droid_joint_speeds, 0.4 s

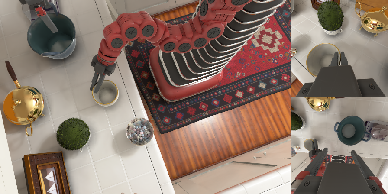R joints -30 37 7 1 -5 -37 15, 683 33 315, 0 0 -100, 0 -100 0, 80. L joints -16 5 9 29 -16 -34 50, 645 227 86, 57 40 -71, 64 -76 8, 8. Torso joints 832. Camera 547 523 963, -9 -22 -97, -94 34 1

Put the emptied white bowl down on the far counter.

[0.00, 0.00, 0.00, 0.00, 0.00, 0.00, 0.00, 0.00, -0.05, -0.01, -0.02, -0.05, -0.07, 0.07, 0.09, 1.00, 0.000]
